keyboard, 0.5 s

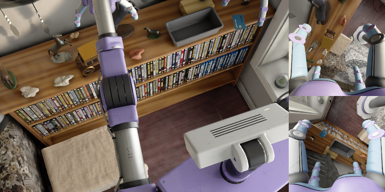R 381 1066 864, 0 100 0, -99 0 -13, 195, tips 0 -110 179, 109 0 179, 0 109 179, -109 0 179. L -182 1061 778, 0 100 0, 99 0 13, 195, tips 0 110 179, 110 0 179, 0 -110 179, -110 0 179. Camera 2257, -3 92 40, 100 4 0

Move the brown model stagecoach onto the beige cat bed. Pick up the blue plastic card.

R> a5 f16 s1 k2 e2 j3 x22 thumb 0 13 0 index -14 0 0 middle 0 -14 0 ring 14 0 0 L> a2 f3 w1 e3 x22 thumb 0 -14 0 index -14 0 0 middle 0 14 0 ring 14 0 0
